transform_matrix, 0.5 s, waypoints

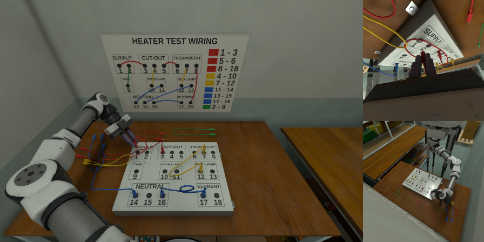R 717 215 111, -31 -57 -76, 87 -50 3, 12. Base. Head 0 39. Camera 256 0 614, 78 0 -63, 0 -100 0
matrix: 0.395 0.866 -0.307 0.717 0.651 -0.499 -0.572 0.215 -0.649 0.026 -0.761 0.111; gripper: 0.012
base: 0.000 0.000 0.000
head: 0.001 0.684

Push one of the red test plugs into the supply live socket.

matrix: 0.389 0.867 -0.311 0.716 0.652 -0.498 -0.573 0.215 -0.651 0.020 -0.759 0.103; gripper: 0.000
